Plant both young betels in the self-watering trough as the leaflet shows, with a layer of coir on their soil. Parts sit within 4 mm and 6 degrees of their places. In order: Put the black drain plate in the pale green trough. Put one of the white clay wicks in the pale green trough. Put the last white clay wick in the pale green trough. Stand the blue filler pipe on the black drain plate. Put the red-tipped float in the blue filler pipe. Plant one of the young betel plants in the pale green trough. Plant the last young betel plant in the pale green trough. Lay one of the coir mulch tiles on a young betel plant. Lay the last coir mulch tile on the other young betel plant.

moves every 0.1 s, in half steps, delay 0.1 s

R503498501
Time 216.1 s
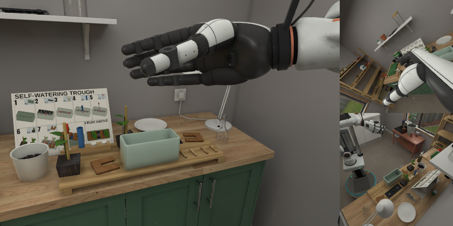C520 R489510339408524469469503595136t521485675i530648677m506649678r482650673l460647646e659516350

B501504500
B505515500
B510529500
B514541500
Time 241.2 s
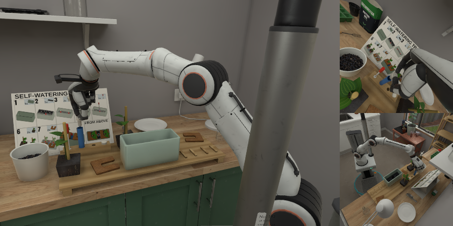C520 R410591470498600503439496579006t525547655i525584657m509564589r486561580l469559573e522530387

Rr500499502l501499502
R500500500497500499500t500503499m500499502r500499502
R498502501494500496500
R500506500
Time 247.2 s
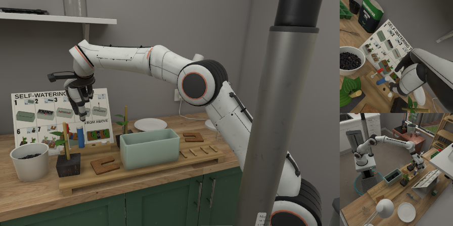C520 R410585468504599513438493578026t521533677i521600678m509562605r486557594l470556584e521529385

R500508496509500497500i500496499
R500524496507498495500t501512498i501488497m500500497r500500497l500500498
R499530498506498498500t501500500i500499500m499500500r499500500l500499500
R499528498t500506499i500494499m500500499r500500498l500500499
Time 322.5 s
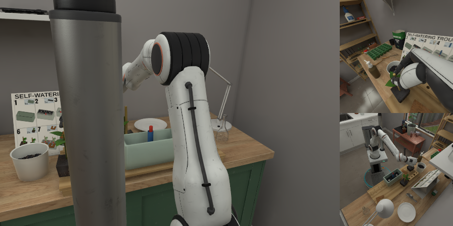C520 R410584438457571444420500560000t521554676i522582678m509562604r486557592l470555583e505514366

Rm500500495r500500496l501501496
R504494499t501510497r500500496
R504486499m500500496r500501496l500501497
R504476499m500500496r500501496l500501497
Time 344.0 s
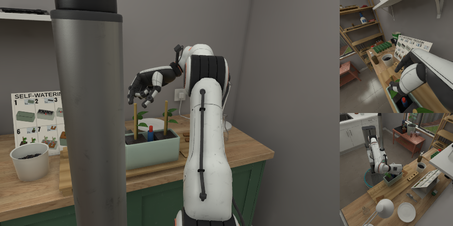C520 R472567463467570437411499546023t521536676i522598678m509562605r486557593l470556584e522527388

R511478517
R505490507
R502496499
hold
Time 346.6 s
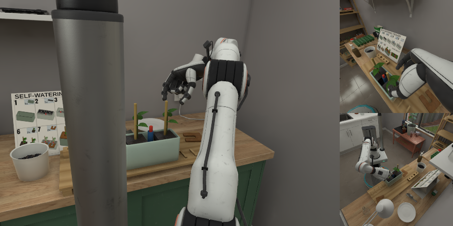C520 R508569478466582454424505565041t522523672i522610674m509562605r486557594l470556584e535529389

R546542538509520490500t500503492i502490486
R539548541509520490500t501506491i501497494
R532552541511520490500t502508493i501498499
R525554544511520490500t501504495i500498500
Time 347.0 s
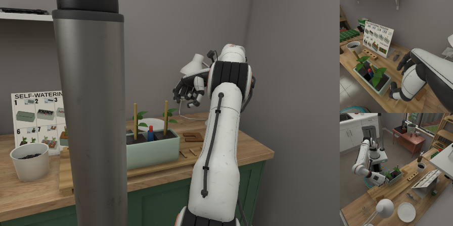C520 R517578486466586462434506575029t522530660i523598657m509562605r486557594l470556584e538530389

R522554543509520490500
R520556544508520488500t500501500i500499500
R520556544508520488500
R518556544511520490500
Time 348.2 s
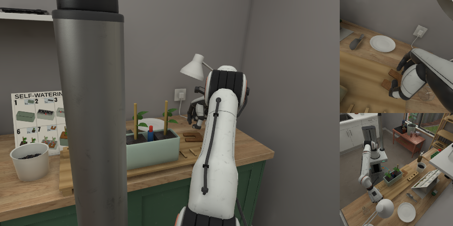C520 R533618519477597490476505597022t523536655i524597657m509562605r486557594l470556584e538536395

R510536528507514489500
R506528521505510492500
R503518514505506496500
R501510508503504497500
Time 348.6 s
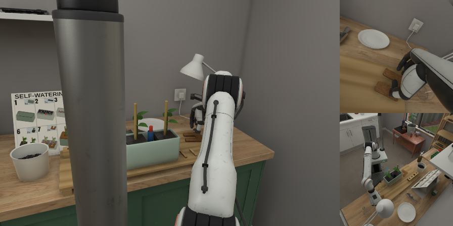C520 R536626525482598494486503599022t523536655i524597657m509562605r486557594l470556584e537540398

hold
hold
hold
hold
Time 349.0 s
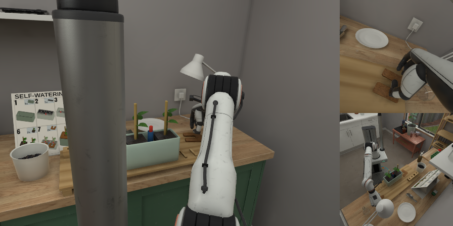C520 R536627526483598495487503599022t523536655i524597657m509562605r486557594l470556584e536540399

hold
R497498499
hold
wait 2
R497516497
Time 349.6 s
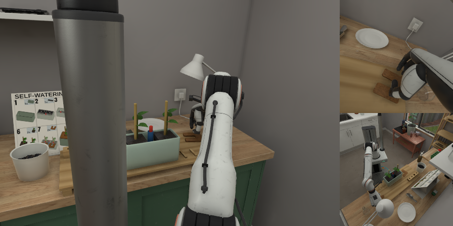C520 R536627527483598495487502599022t523536655i524597657m509562605r486557594l470556584e536540399

R497532497
R497534499
R497524499
R499512496
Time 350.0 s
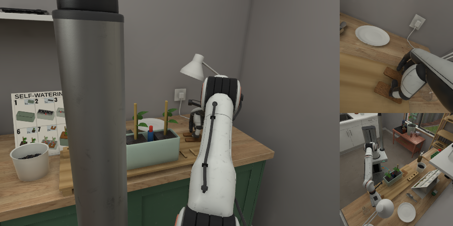C520 R535632527483598495487503599022t523536655i524597657m509562605r486557594l470556584e536542400

hold
R499506498
hold
Rt501502501i501497500
Rt501504501i501495500
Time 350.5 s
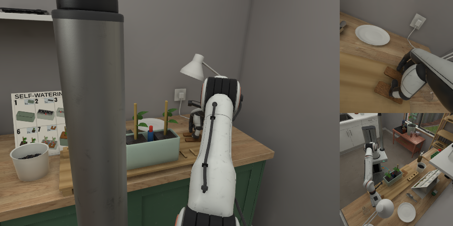C520 R535633527483598495487503599022t523536654i524597657m509562605r486557594l470556584e536542400

Ri501495500
Rt500503500i499498500
Rt500502500i499500500
Rt500502500
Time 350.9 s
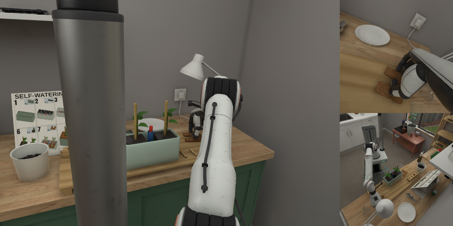C520 R535633527483598495487503599017t524540655i525593657m509562605r486557594l470556584e536542400

Rt500503500
Rt500503500
Rt500503500
Rt500499500i501498499
Rt500501499i501495498m500500499r500500498l501500499
Rm500500496r500500496l501501497
Rm500500495r500500496l501500496
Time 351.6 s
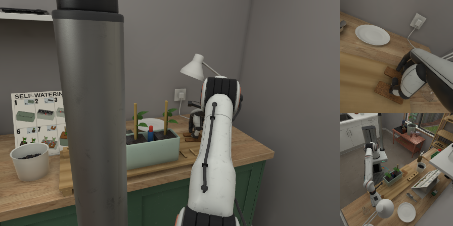C520 R535634527483598495487503599014t525543654i525593656m509562605r486557593l470556584e536542400

Rt500502500m500500495r500500496l500500496
R500496496m500500496r500501496l500501497
R500478494502502499500m500500497
R502454489502504499500
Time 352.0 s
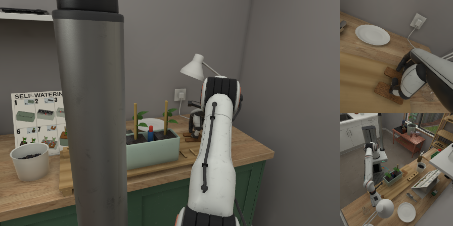C520 R535633526483598495487503599013t525542654i525591656m509562598r486558587l470557579e536542400

R501428468500510500500t500504498i500497499m500500498r499501498l500500499
R503418445500518500500t500505498m500500498l500500498
R503414433500524500500t501506498i501496499m500500497r499501497l500501497
R500418425498526501500i501495499m500501497r500501497
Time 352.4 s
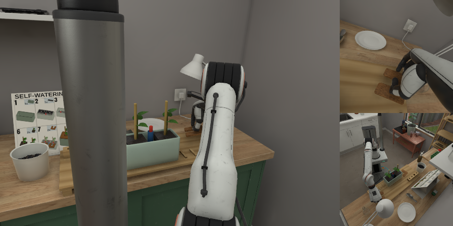C520 R536618518482598498498501600013t524543654i524591656m509562595r486559585l469557577e534531391

R495424417497528499500t501507498i501494498m500501496r500501497l501501497
R490436408497530499500r500501497
R482452400497532499500m500500497r500501497l500501498
R476466394496534500500
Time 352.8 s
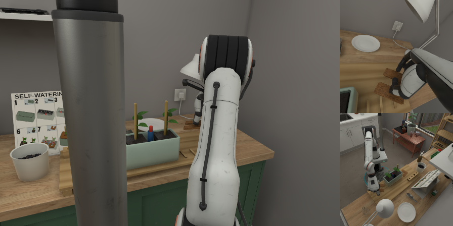C520 R534604503481598503518501598013t525543655i525591657m509563591r486560582l469559574e528514369

R471480393495534498500
R466490391495534498500
R464494392496534500500
R462494392496536500500
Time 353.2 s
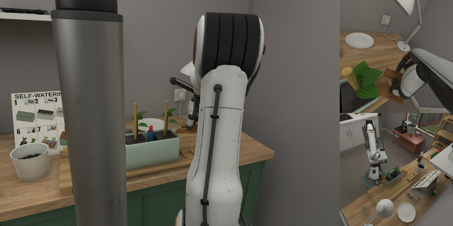C520 R527599477482598508546501589013t525543655i525591657m509563590r486560580l469559573e522506345

R455494395495536498500
R445496403495536498500
R432500414494536500500
R420504423494536500500
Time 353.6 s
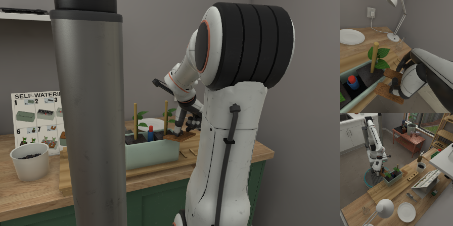C520 R516599455485598513570501572013t525543655i525591657m509563590r486560580l469559573e522505324

R412506434496534500500
R405508444496534500500
R408510453494530502500
R414510463494526502500
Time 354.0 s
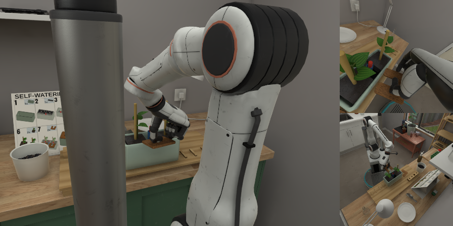C520 R499599442489598516585501553013t525543655i525591657m509563590r486560580l469559573e524505322

R436508487494518502500
R461506515494508502500
R481504518
R496502506499500503500
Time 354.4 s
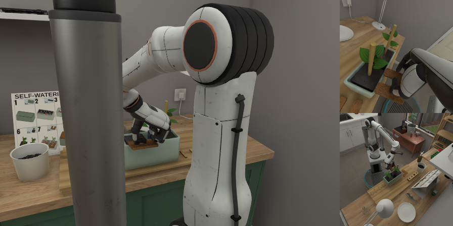C520 R485601440491598515592502540013t525543655i525591657m509563590r486560580l469559573e519505332

hold
hold
hold
hold
R502498499
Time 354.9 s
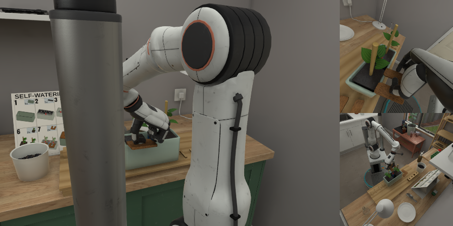C520 R484602440490598515592503540013t525543655i525591657m509563590r486560580l469559573e518505333

R504498500
hold
hold
hold
R495498515499500498500
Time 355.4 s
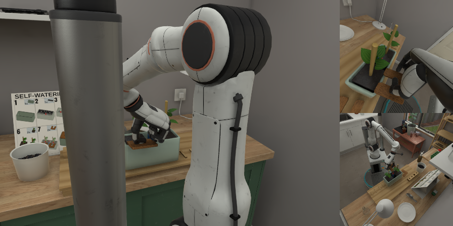C520 R485602440490598515592503540013t525543655i525591657m509563590r486560580l469559573e518505333

R490496529501498497500
R486496537501498497500
R488496536501500497500
R490502531
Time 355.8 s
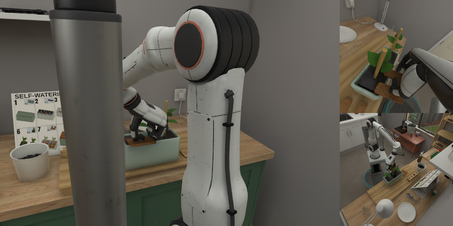C520 R482601446491598515591502541013t525543655i525591657m509563590r486560580l469559573e515505337

R492506524502500499500
R498510511
R501514502i501495498m500501499r499501499l501500499
R501516497t500504498i500497499
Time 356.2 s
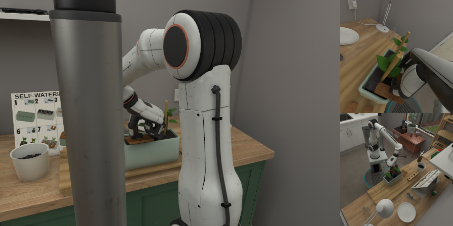C520 R480602451493599515591500540013t525543655i525591657m509563590r486560580l469559573e512506343

R501514497t500503498m500500501r500500501l501499501
Rm500499503r500500502l501499502
Rm500499504r500499503l501499503
Rt500504499
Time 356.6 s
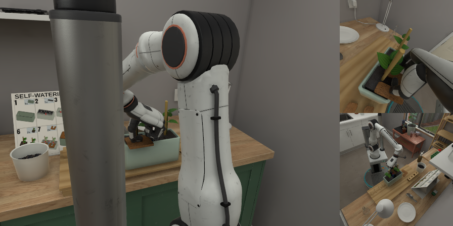C520 R480605451493598516591500540013t525543654i524591656m509563590r486560581l469559573e511506343

hold
Rt500503499i500498500
Rt500501500i500499500
Rt500499500i500501500
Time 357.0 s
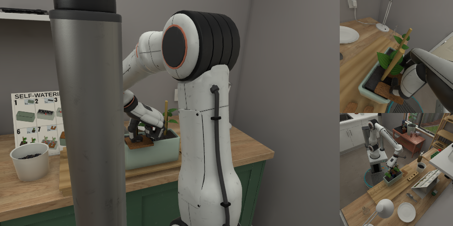C520 R480605451493598516591500541013t525543654i524591656m509563593r486559583l469558575e511506343

Rt500498500m500500499
Rt500497500i500503500
R502498499t500497500i500503500
Rt499496500i499504500m500500502r500500501l500499501
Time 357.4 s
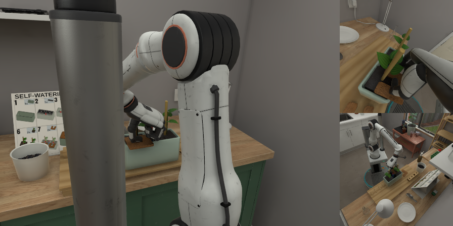C520 R480606451493598516591500540015t525542654i524592656m509563592r486559583l469558575e511506343

Rm500499507r500500504l501498504
Rm500499510r500500505l501498504
Rt500499500r500500505l501498504
Rt500499500m500500504l501499503
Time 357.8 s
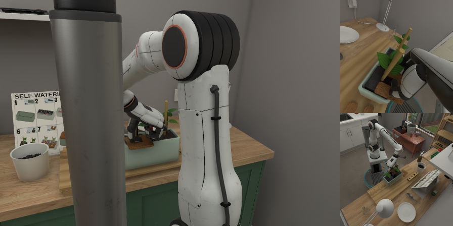C520 R480605451493598516591500540021t524537654i524597657m509562599r486559586l469556579e511506343

R502498499r500500503
Rr500499502l500500502
R502496499m499500501r500499502
R502494499m499500502r500499502l500500502
R502488499r500499502
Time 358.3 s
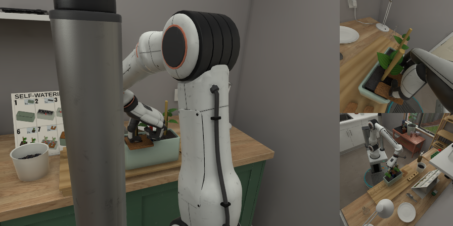C520 R480605451493598516591500540022t524536654i524597657m509562603r486558591l469555582e511506343

R503482497r500499502l501500502
R503482497m500500501
R502488499
hold
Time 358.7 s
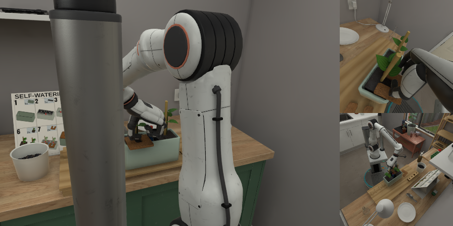C520 R481603451493598516591500540022t524536654i524597657m508562604r486557593l470555584e512506342

R502498499
hold
hold
R503494484510500505500t499495502i499505501
R503488469521500509500t496490511i498511511
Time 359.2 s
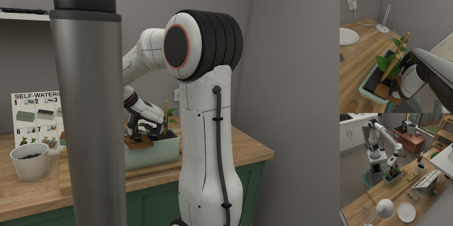C520 R480602451493598516591500540022t524536654i524597657m508562605r486557593l470555585e512506342

R506484457526500512500t497488518i498515521
R505486456528500513500t501484518i499515517
R502490459528500513500t502483511i500510507
R500494464528500513500t500484504i500515502
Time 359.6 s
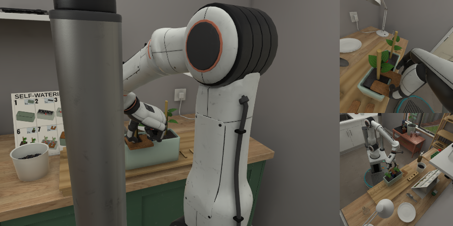C520 R481599445486594531591500540041t521524669i521612674m508562605r486557593l470555585e521504329

R496502472531500514500t501489501i500513501
R492510479531500514500t499492500
R493510486524500513500
R495508491516500509500
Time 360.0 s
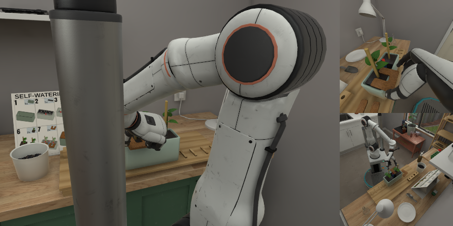C520 R479599439476580555591500541070t523505677i521630678m508562605r486557593l470555585e530505320

hold
hold
hold
hold
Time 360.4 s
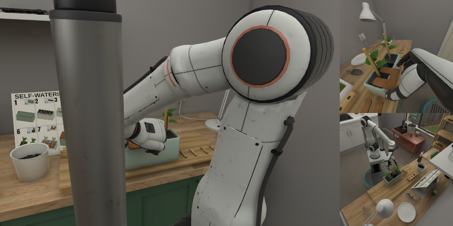C520 R478599438473575560591500541072t521502677i521630678m508562605r486557593l470555585e531506319

hold
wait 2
R502500499
R501508502
R500518504
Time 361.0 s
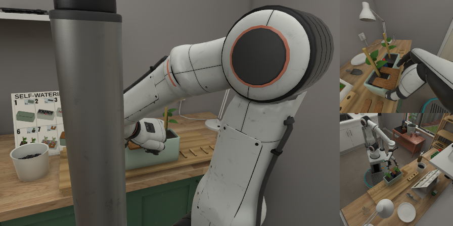C520 R478599438473575560591501541072t521502677i521630678m508562605r486557593l470555585e531506319

R500518504
R500514504
hold
hold
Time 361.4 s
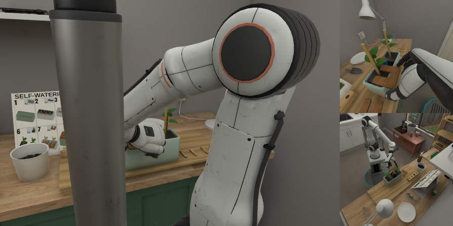C520 R477603439473575560591500541072t521502677i521630678m508562605r486557593l470555585e528505321

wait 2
Rt500502500i500499500
Rt500504500i500497500
hold
Rt500504500i500496500
Rt500504500i500497500
Ri500496500
Rt500504500i500496500
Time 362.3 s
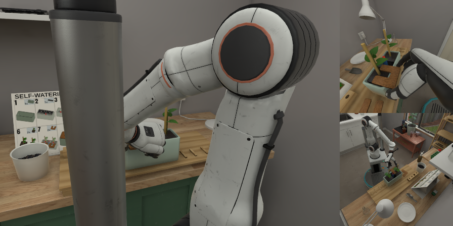C520 R477603439473575560591500541064t522508677i521625678m508562605r486557593l470555585e528505321

Rt500504500
Rt500499500i500501500
Rt500503500i500496500m500500499l500501499
Rt500508500i500491500m500500496r500500496l501501497
Rt500513500i500487500m501500495l501501496
Ri501489500m501500495r500500496l501501496
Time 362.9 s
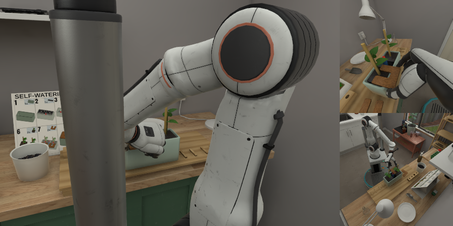C520 R477603439473575560591500541060t521511677i521622678m508562603r486557591l470556583e528505321

Rt500514500i501487500m500500496r500500496l501501496
R502498499m500500496r500500496
R501488502m500500496r500501496l500501497
R498480507t501513499m500500496r500501496l500500497
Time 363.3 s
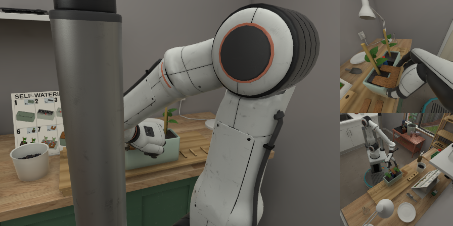C520 R477603439473575560591501540059t521511677i521621678m509562597r486557586l470557578e528505321

R494484517m500500496r500501496l500501497
R488494526500502500500m500500496r499501496l500501497
R486498531503502501500
R486500531503502501500m500501497r499502498l500501498
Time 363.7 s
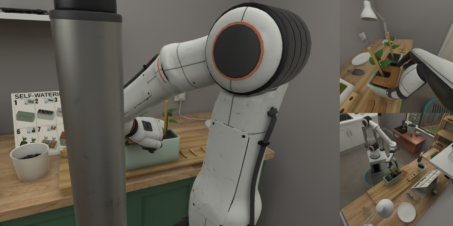C520 R475600444473575560592501540059t521512677i521622678m509562592r486558581l469558574e527505323

R489498523
R493498515
R498498507m500501499r500502499
hold
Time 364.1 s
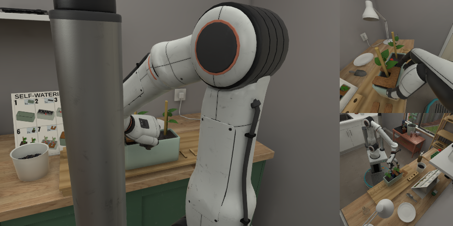C520 R473600448474575561592501539059t521512677i521622678m509563589r486560580l469559573e522504328

hold
hold
hold
R504502499503500501500
R504506499505498502500
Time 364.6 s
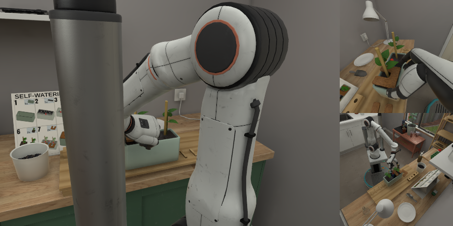C520 R473600449473574561592501539060t521512677i521622678m509564589r486561580l469559572e522504328

R504508499
R504506499503500501500
R502506499
R502506499
